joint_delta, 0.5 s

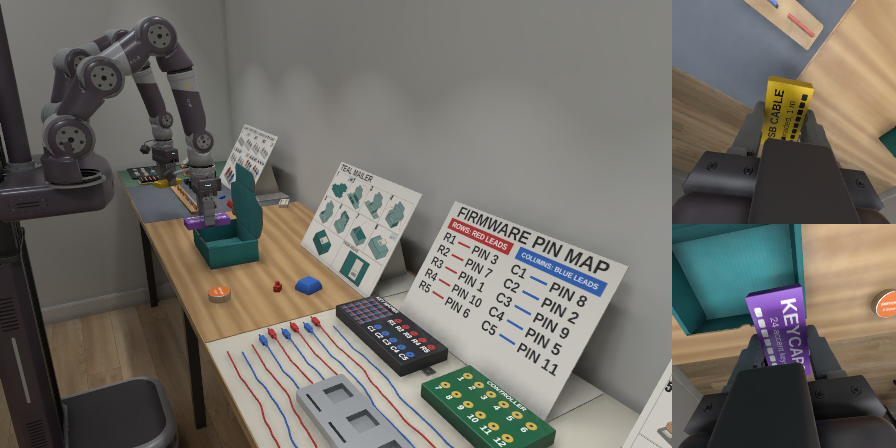R joints -4 33 10 125 0 12 4, 371 -168 947, 0 0 -100, 0 -100 0, 55. L joints 24 19 37 105 -2 19 0, 356 323 944, 0 1 -100, 39 -92 -1, 47. Torso joints 781. Base. Camera 63 -1483 1396, 46 82 -34, 88 -48 1

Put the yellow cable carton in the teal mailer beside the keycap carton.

R500500500500502500497496 L278479511530506483527496 B500500500
